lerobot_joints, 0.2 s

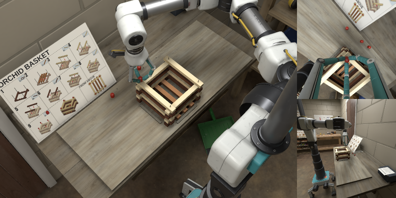R joints 89 32 -91 97 -95 93 -40, 498 -76 175, 3 -10 -99, 26 -96 10, 13, tips 0 -11 200, 12 7 201, -11 7 200. Torso joints 458. Base. Camera -75 430 1264, 38 -36 -85, -70 -71 -1
{"j1.pos": 89.1, "j2.pos": 32.0, "j3.pos": -91.0, "j4.pos": 96.7, "j5.pos": -95.3, "j6.pos": 93.0, "j7.pos": -40.4, "grip.pos": 7, "thumb_x.pos": 0.0, "thumb_y.pos": -10.9, "thumb_z.pos": 199.8, "index_x.pos": 12.1, "index_y.pos": 7.3, "index_z.pos": 201.1, "middle_x.pos": -11.2, "middle_y.pos": 6.8, "middle_z.pos": 200.4, "t1.pos": 458.4, "forward.pos": 0.0, "left.pos": 0.0, "turn_left.pos": 0.0}

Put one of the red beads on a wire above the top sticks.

{"j1.pos": 88.6, "j2.pos": 32.0, "j3.pos": -91.3, "j4.pos": 96.6, "j5.pos": -95.7, "j6.pos": 92.5, "j7.pos": -40.3, "grip.pos": 0, "thumb_x.pos": 0.0, "thumb_y.pos": -0.2, "thumb_z.pos": 196.3, "index_x.pos": 1.5, "index_y.pos": -0.8, "index_z.pos": 196.9, "middle_x.pos": -0.6, "middle_y.pos": -0.9, "middle_z.pos": 196.5, "t1.pos": 458.4, "forward.pos": 0.0, "left.pos": 0.0, "turn_left.pos": 0.0}
